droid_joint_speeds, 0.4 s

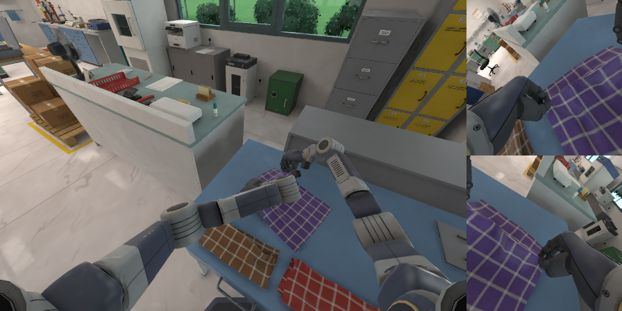R joints 33 56 -48 44 68 -64 -52, 650 -257 874, 0 3 -100, 72 69 2, 0, tips 18 46 121, 23 59 125, 4 53 123, -12 52 121, -27 54 110. L joints -23 54 -60 55 7 -100 105, 508 -95 874, 3 0 -100, -78 -63 -3, 0, tips 18 -47 122, 22 -59 127, 5 -50 123, -13 -47 122, -28 -50 109. Torso joints 627. Base. Head 0 44. Camera 117 -2 1492, 72 0 -70, 0 -100 0

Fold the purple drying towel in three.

[0.01, 0.04, -0.01, 0.06, -0.04, -0.08, 0.10, 1.00, 0.000, 0.000, 0.000, 0.000, 0.000, 0.000, 0.000, 0.000, 0.000, 0.000, 0.000, 0.000, 0.000, 0.000, 0.000, 0.04, 0.02, 0.04, 0.10, 0.03, -0.09, -0.05, 1.00, 0.000, 0.000, 0.000, 0.000, 0.000, 0.000, 0.000, 0.000, 0.000, 0.000, 0.000, 0.000, 0.000, 0.000, 0.000, 0.000, 0.000, 0.000, 0.000, 0.00, 0.00]
